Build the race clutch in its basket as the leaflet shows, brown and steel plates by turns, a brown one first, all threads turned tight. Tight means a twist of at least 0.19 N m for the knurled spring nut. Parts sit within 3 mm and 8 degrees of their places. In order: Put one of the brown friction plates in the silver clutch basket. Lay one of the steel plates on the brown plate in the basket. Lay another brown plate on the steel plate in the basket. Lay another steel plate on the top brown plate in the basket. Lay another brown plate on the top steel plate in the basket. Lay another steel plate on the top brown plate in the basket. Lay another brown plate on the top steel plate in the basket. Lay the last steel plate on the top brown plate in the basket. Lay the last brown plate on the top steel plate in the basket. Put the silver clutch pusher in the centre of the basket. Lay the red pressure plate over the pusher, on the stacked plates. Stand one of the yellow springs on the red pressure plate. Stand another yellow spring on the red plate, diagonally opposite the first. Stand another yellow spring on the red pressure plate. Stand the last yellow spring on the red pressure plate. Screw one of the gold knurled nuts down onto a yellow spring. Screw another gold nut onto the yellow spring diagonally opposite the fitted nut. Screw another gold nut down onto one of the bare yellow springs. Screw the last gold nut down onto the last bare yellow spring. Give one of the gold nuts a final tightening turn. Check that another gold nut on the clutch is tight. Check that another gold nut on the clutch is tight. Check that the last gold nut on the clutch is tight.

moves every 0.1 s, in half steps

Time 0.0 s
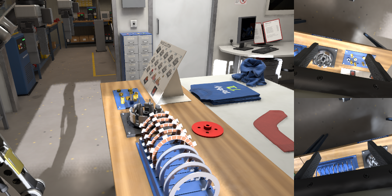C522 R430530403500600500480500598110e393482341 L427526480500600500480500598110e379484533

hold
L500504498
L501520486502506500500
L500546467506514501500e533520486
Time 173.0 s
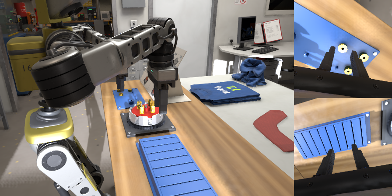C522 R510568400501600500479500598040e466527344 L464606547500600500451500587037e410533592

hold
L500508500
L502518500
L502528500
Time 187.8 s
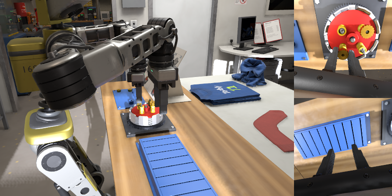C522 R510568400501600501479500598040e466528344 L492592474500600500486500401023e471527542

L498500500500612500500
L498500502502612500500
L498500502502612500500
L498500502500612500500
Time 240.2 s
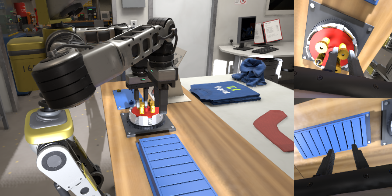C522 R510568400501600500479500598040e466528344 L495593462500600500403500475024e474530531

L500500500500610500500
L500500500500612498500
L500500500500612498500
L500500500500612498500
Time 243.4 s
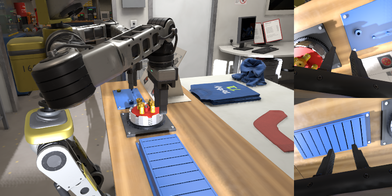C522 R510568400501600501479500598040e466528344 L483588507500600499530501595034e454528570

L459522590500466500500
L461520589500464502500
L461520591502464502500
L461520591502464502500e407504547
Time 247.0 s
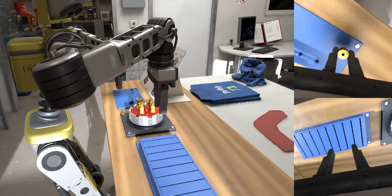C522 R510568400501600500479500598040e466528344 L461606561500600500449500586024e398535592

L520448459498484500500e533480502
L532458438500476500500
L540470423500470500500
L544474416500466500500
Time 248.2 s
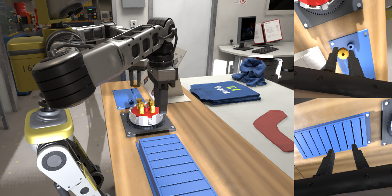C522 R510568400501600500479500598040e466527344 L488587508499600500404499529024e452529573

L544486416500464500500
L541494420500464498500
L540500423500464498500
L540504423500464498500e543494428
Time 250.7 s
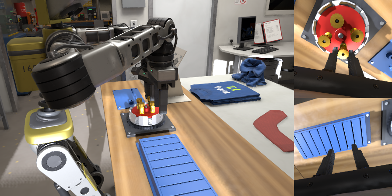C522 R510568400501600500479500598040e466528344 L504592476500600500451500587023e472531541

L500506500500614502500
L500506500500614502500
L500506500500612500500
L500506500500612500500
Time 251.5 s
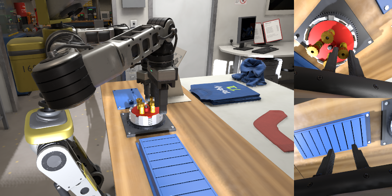C522 R510568400501600500479500598040e466528344 L504592476500600500566500575023e472531541

hold
L500506502500454500510
L500506502502406500500
L500506500502390500500
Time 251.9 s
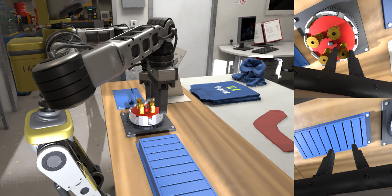C522 R510568400501600500479500598040e466528344 L504592476500600501529499596024e472531541

L500506500500388500500
L498504500500388500500
L498504500500388500500
L500500500500388500500
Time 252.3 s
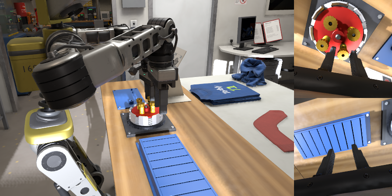C522 R510568400501600500479500598040e466528344 L504592476500600501448499585033e472532541

L500500500500388500500
L500500500500388498500
L500500500500388498500
L500500500500388500500
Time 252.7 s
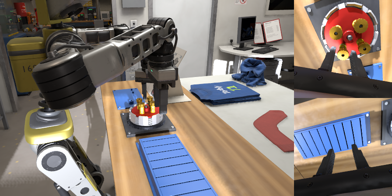C522 R510568400501600500479500598040e466528344 L504592476500600500402500518033e472531541

L500500500500390500500
L500500500500390500500
L500498500500388500500
L500498500500388500500
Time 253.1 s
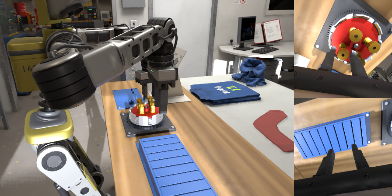C522 R510568400501600500479500598040e466528344 L504592476499600500421500439033e472531541

L500500500500390500500
L500500500502390500500
L500500500502388500500
L500500500500388498500
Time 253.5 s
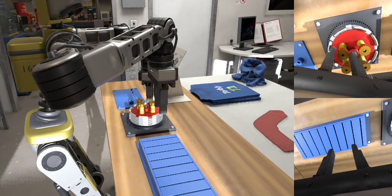C522 R510568400501600501479500598040e466528344 L503592476500600500492500400033e472531540

L500500500500390498500
L500500500500390500500
L500500500500388500500
L500500500500388500500
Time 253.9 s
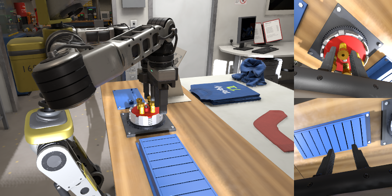C522 R510568400501600500479500598040e466528344 L504592476500600500569500427033e472531541

L500500500500404500467
L500500500500482500500
L500500500500564500500
L500500500500604500500
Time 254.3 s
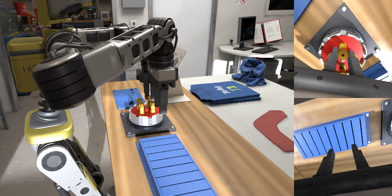C522 R510568400501600500479500598040e466528344 L504592476500600500565500424023e472531541

L500500500500612500500
L500500500500612500500
L500500500500612500500
L500500500500610500500
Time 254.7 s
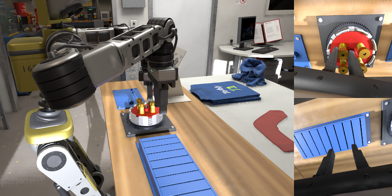C522 R510568400501600500479500598040e466528344 L504592476500600500487500401023e472531541

L500500500500610500500
L500500500500612500500
L500500500500612500500
L500500500500612500500
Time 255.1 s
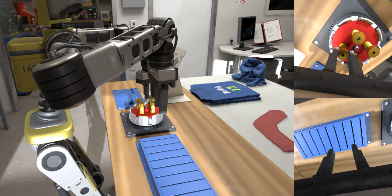C522 R510568400501600500479500598040e466528344 L504592476500600500418500443023e472531541

L500500500500612500500
L500500500500610500500
L500500500500610500500
L500500500500612500500
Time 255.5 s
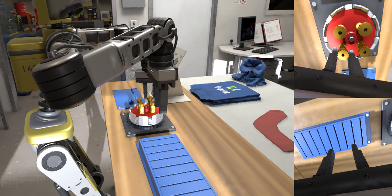C522 R510568400501600500479500598040e466528344 L504592476500600500403500523023e472532541

L500500500500612500500
L500500500500612500500
L500500500500612500500
L500500500500610500500
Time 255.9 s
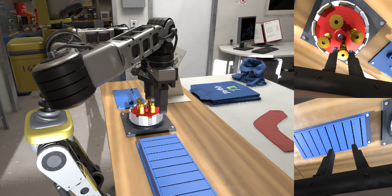C522 R510568400501600500479500598040e466528344 L504592476500600500452500588023e472532541

L500500500500610500500
L500500500500612500500
L500500500500612500500
L500500500500612500500
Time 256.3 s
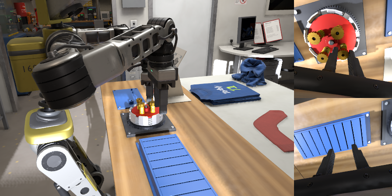C522 R510568400501600500479500598040e466528344 L504592476500600500533500595023e472532541

L500500500500604500500
L500500500500564500500
L500500500500522500500
hold
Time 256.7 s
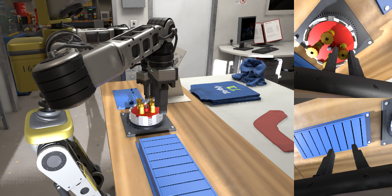C522 R510568400501600500479500598040e466528344 L504592476500600500566500575023e472532541

hold
L500500500500454500510
L500500500500408500500
L500500500500390500500
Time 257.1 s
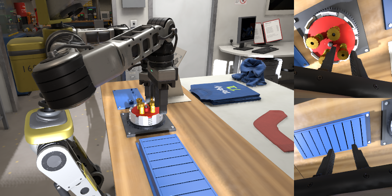C522 R510568400501600500479500598040e466528344 L504592476500600500528500596033e472532541

L500500500500388500500
L500500500500388500500
L500500500500390500500
L500500500500390500500
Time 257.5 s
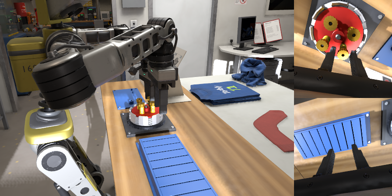C522 R510568400501600500479500598040e466528344 L504592476500600500448500585033e472532541

L500500500500388500500
L500500500500388500500
L500500500500390500500
L500500500500390500500
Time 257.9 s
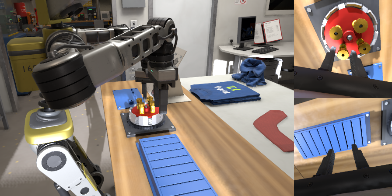C522 R510568400501600500479500598040e466528344 L504592476500600500402500519033e472532541

L500500500500388500500
L500500500500388500500e498492502
L500500500500390500500
L500500500502390500500
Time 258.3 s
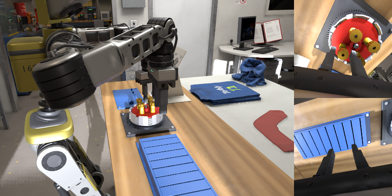C522 R510568400501600500479500598040e466528344 L504592476500600500420500440033e472531541

L500500500502388500500
L500500500500388498500
L500500500500388498500
L500500502500390500500
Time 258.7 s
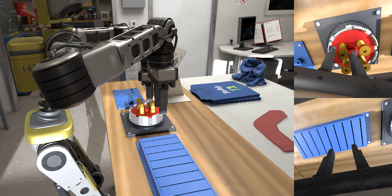C522 R510568400501600500479500598040e466528344 L504592476500600500492500400033e472531541

L500500500500390500500
L500500500500388500500
L500500500500388500500
L500500500500390500500
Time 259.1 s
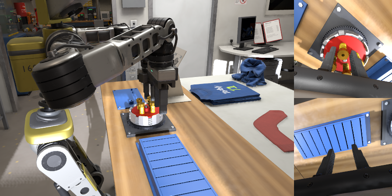C522 R510568400501600500479500598040e466528344 L504592476500600500568500427033e472531541

L500500500500404500467
L500500500500482500500
L500500500500564500500
L500500500500604500500
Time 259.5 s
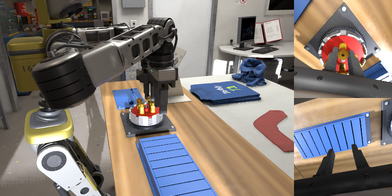C522 R510568400501600500479500598040e466528344 L504592476500600500565500424023e472530541

L500500500500612500500
L500500500500612500500
L500500500500610500500
L500500500500610500500
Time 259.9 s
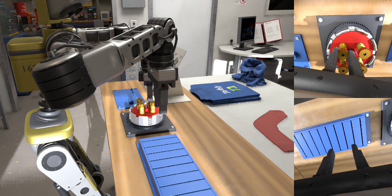C522 R510568400501600500479500598040e466528344 L504592476500600500487500401023e472531541

L500500500500612500500
L500500500500612500500
L500500500500612500500
L500500500500612500500
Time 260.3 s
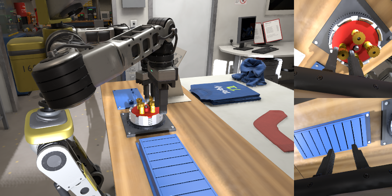C522 R510568400501600500479500598040e466528344 L504592476500600500418500443023e472531541

L500500500500610500500
L500500500500610500500
L500500500500612500500
L500500500500612500500
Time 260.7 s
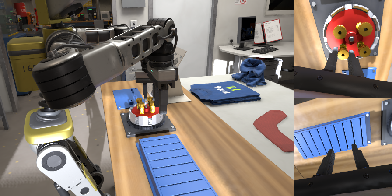C522 R510568400501600500479500598040e466528344 L504592476500600500403500523023e472531541

L500500500500612500500
L500500500500610500500
L500500500500610500500
L500500500500612500500
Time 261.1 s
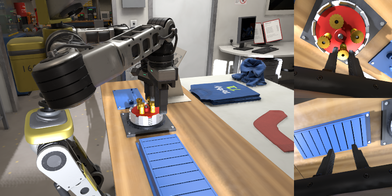C522 R510568400501600500479500598040e466528344 L504592476500600500452500587023e472532541

L500500500500612500500
L500500500500612500500
L500500500500612500500
L500500500500610500500
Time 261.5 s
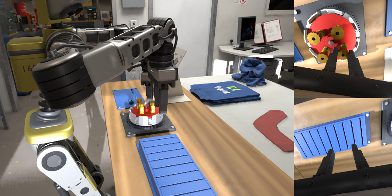C522 R510568400501600500479500598040e466528344 L504592476500600500533500594023e472532541

L500500500500602500500
L500500500500566500500
hold
hold
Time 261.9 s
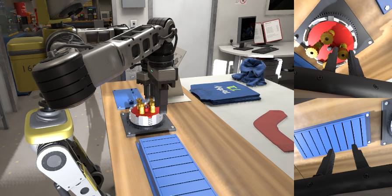C522 R510568400501600500479500598040e466528344 L504593476500600500566500575023e472532541

hold
L500500500500454500510
L500500500502408500500
L500500500500390500500
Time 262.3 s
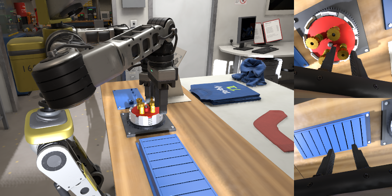C522 R510568400501600500479500598040e466528344 L504593476500600501528499596033e472532541

L500500500500388500500
L500500502500388500500
L500500500500390500500
L500500500500390500500
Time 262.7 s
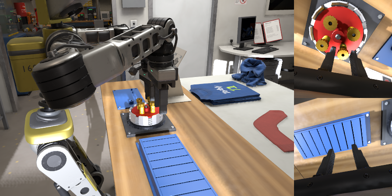C522 R510568400501600500479500598040e466528344 L504592476500600500448500585033e472532541

L500500500500388500500
L500500500500388500500
L500500500500388500500
L500500500500390498500
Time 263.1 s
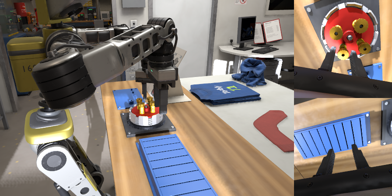C522 R510568400501600500479500598040e466528344 L504592476500600500402499518033e472532541

L500500500500390498500
L500500500500388500500
L500500500500388500500
L500500500500390500500
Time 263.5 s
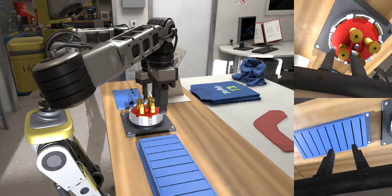C522 R510568400501600500479500598040e466528344 L504593476500600500421500439033e472532541

L500500500500390500500
L500500500500388500500
L500500500500388500500
L500500500502390500500
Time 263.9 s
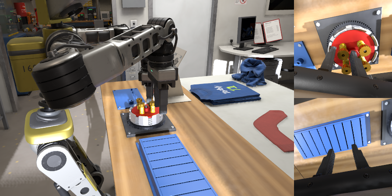C522 R510568400501600500479500598040e466528344 L504593476500600500492500400033e472532541

L500500500502390500500e501492496
L500500500500388500500
L500500500500388500500
L500500500500388500500
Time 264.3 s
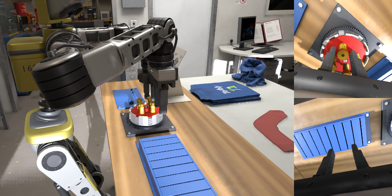C522 R510568400501600500479500598040e466528344 L504593476499600500569501427033e472531541

L500500500500404500467
L500500500500482500500
L500500500500566500500
L500500500500604500500
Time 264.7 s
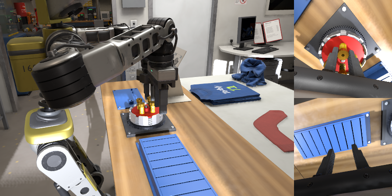C522 R510568400501600500479500598040e466528344 L504593476500600500565500424024e472531541

L500500500500610500500
L500500500500612500500
L500500500500612500500
L500500500500612500500
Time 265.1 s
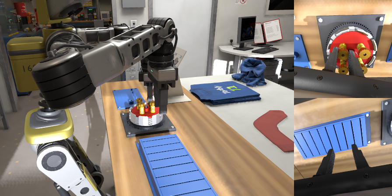C522 R510568400501600500479500598040e466528344 L504593476500600500487500401024e472531540

L500500500500612500500
L500500500500610500500
L500500500500610500500
L500500500500612502500
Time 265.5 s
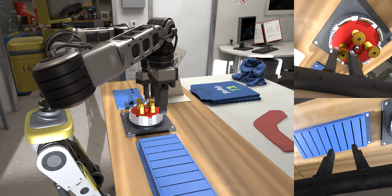C522 R510568400501600500479500598040e466528344 L504593476500600500418500443024e472531541

L500500500500612502500
L500500500500610500500
L500500500498610500500
L500500500498612502500
